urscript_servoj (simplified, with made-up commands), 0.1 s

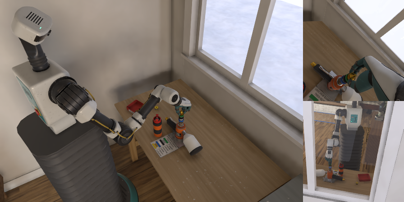R joints 22 8 93 5 -78 5, 551 -291 240, 0 0 -100, 100 -10 0, 17, tips 16 30 124, 24 61 125, 6 62 126, -10 42 57, -22 42 51. Torso joints 454. Base. Camera -225 -914 1213, 49 56 -66, 72 -69 -5
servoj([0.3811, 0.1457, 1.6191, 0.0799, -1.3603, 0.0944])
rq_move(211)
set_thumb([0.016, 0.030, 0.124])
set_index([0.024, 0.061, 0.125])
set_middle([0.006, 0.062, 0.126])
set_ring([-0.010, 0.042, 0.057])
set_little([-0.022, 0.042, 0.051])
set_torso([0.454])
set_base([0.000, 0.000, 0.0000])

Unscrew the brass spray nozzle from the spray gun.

servoj([0.4293, 0.2931, 1.5707, 0.5443, -1.4070, -0.3881])
rq_move(249)
set_thumb([0.015, 0.050, 0.117])
set_index([0.022, 0.053, 0.122])
set_middle([0.006, 0.051, 0.121])
set_ring([-0.010, 0.042, 0.056])
set_little([-0.021, 0.041, 0.051])
set_base([0.000, 0.000, 0.0003])
